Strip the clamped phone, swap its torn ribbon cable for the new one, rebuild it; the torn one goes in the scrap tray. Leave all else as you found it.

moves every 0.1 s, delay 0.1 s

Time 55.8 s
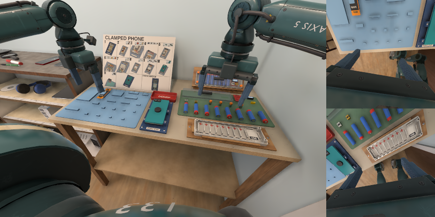C539 R544559336500600500588500452110e586515275 L433560359500600501588500452110e387517300 E528539

hold
B499503496
B497509485
B494518471
B491526460
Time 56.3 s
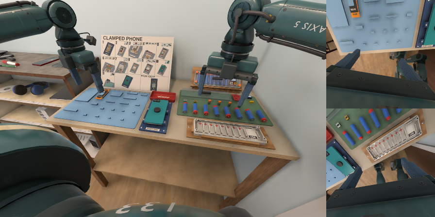C539 R544559336500600500588500452110e586515275 L433560359500600501588500452110e387517299 E528539

B489530454
B490530454
B491526459
B494518470
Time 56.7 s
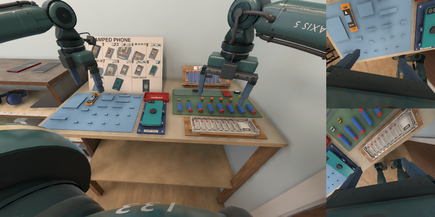C539 R544559336500600500588500452110e587515276 L433560359500600501588500452110e387517298 E528539

B496509484
hold
hold
hold
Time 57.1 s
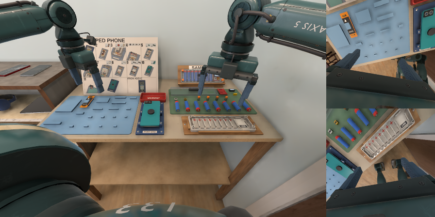C539 R544559336500600500588500452110e586515275 L433560359500600501588500452110e387517300 E528539

hold
hold
E504500
E523501
E551502
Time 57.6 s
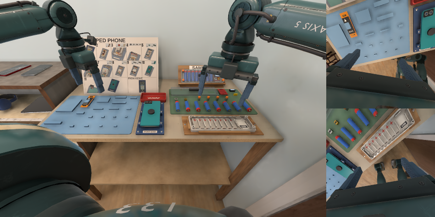C539 R545559336500600500587500452110e586515274 L434560359500600501587500451110e387517301 E528539

E574502
E576502
E556502
hold
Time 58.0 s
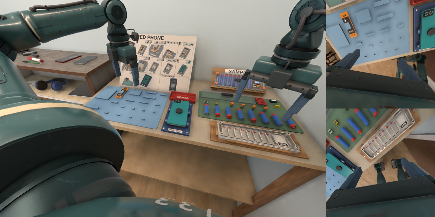C540 R571559320500600500571500430110e594515249 L470560372500600501571500429110e410517328 E544540

hold
hold
hold
hold
hold
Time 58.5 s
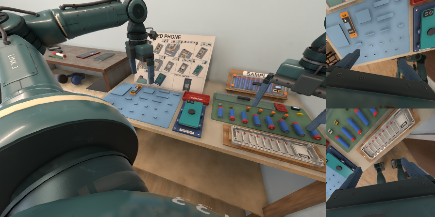C540 R577559315500600500566500425110e595515242 L480560374501600501566500425110e417517335 E548540

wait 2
L501500501501499499500
L503501503502498498500
L505502505503498496500
L506503506504497495500e497502498
L508502508505496494500e497502498
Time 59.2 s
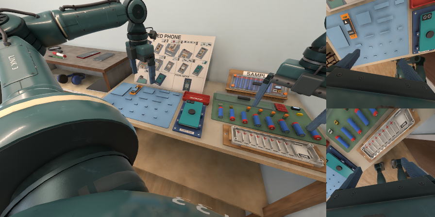C540 R577559315500600500566500425110e595515242 L481560375503600503567500426110e416518335 E548540

L509502509506495493500e496504498
L512502511506495491500e495506498
L514501512507494489500
L517500513508494487500
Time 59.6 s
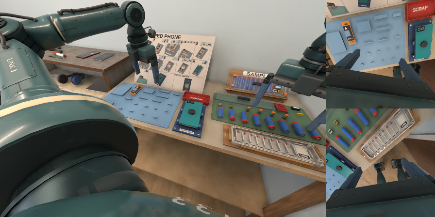C540 R577559315500600500566500425110e595515242 L485561379513598511572498430110e415519334 E548540

L520499513508494486500
L522497514508494484500
L525494514508494483500e495512499
L528491513509494481500e496513500
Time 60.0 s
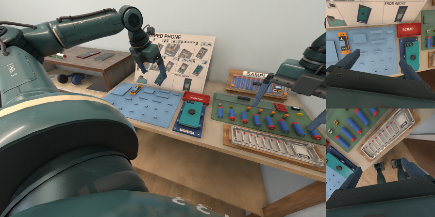C540 R577559315500600500566500425110e595515242 L493561384531592523577490436110e412523333 E548540

L531488511509495479500e496514500
L533483509509496477500e497513500
L535479506508497476500e499514502
L538474502507498475500e500513503
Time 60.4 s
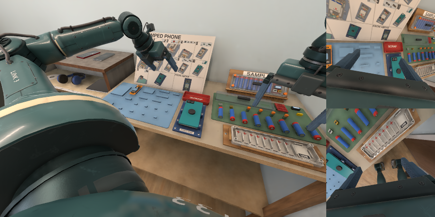C540 R577559315500600500566500425110e595515242 L505556389554576537576475440110e411529333 E548540

L540469497507501473500e501514504
L541464494509504472500e503513505
L541461493514508473500e505512507
L538464493522512479500e507510508
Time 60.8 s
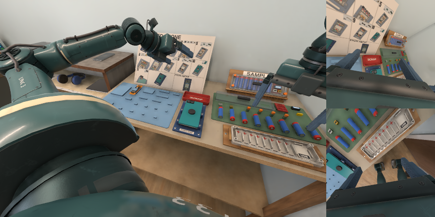C540 R577559315500600500566500425110e595515242 L521543388578546542562455436110e412535335 E548540

L532468496532513484500e508508509
L527473497541513489500e510508509
L524474494549512491500
L523472486558511493500
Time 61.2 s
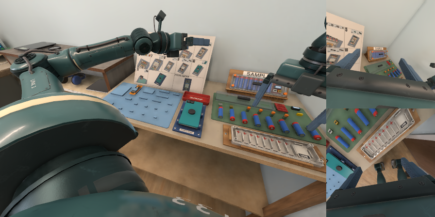C540 R577559315500600500566500425110e595515242 L534531386591513539541468414110e415539339 E548540

L523469473565510493500
Re500500500 L521468462568509493500e517508512
L518472453567507493500e516505511
L516478446567507492500e517503512
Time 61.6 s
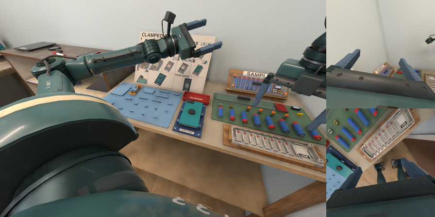C540 R577559315500600500566500425110e595515242 L544518376595473514527552419110e422543344 E548540

L514490442565508491500e518502512
L512499440564509490500e519500511
L509510440563510489500e519497511
L506521441562512488500e519496510
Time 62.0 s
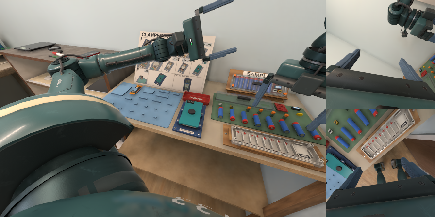C540 R577559315500600500566500425110e595515242 L550513352590466473533594490110e429544348 E548540

L502530447560515487500e519496509
L500537454558517488500e519496509
L497543462556518488500e519494509
L494548471554520489500e518493506
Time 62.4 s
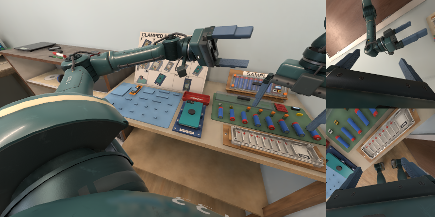C540 R577559315500600500566500425110e595515242 L551524330576491435554564554110e437542352 E548540

L492549481551521491500e518491506
L490549491548522492500e518490505
L489547500545523494500e515488504
L487545509543524496500e514487503
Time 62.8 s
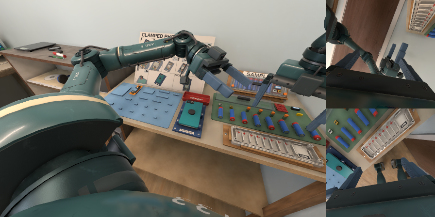C540 R577559315500600500566500425110e595515242 L548544321556534425578508562110e444539354 E548540

L487539516540523498500e516488503
L487534522537523501500e513488502
L487528526533522502500e514489502
L487523528530520504500e511489501
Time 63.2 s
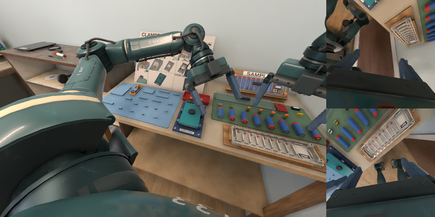C540 R577559315500600500566500425110e595515242 L543560327535572440594477527110e450534355 E548540

L487517529528518505500e511490501
L488512529525517506500e509490500
L489508528522515506500e509491500
L490505527519513506500e506490499
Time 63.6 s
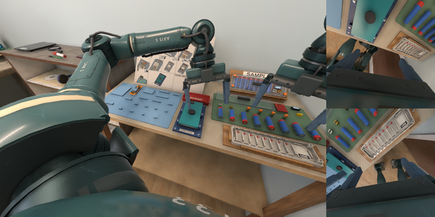C540 R577559315500600500566500425110e595515242 L538569339517593467597479491110e454530356 E548540

L491501524517511506500e505490499
L492499521514510506500
L493498517512508505500
L495499514509506504500
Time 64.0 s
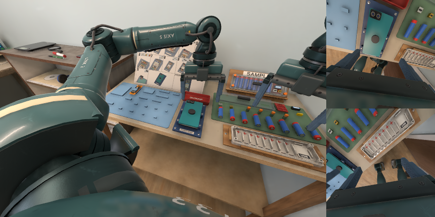C540 R577559315500600500566500425110e595515242 L534569348507599487596490473110e457526355 E548540

L496498510507504503500
L498499507504502502500
L499499503502501501500
hold
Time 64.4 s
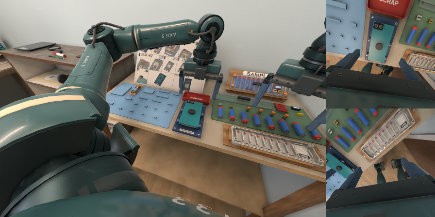C540 R577559315500600500566500425110e595515242 L532569354501600499593499464110e458525355 E548540

hold
hold
L499504500500500500474
L499510500
L498520500
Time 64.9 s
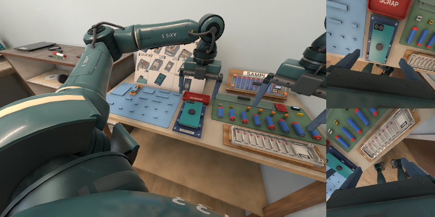C540 R577559315500600500566500425110e595515242 L532569354500600500593500464109e458525355 E548540

L498528500
L498532500
L498531500
L498524500501499500500
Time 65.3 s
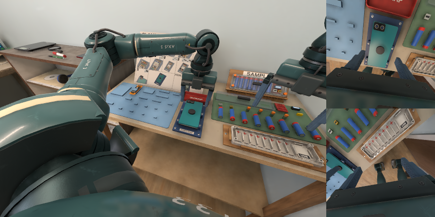C540 R577559315500600500566500425110e595515242 L531579354500600500593500464084e456529356 E548540

L499515500
L500507501500500500500
hold
L500500500
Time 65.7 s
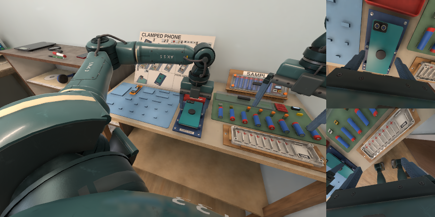C540 R577559315500600500566500425110e595515242 L531587354500600500593500464084e456532356 E548540

hold
L500500500
L500505500
L500510500
L500511500
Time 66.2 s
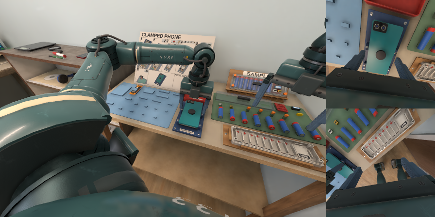C540 R577559315500600500566500425110e595515242 L531587354500600500593500464084e456532356 E548540

L500509500500500499500
L500506500
hold
hold
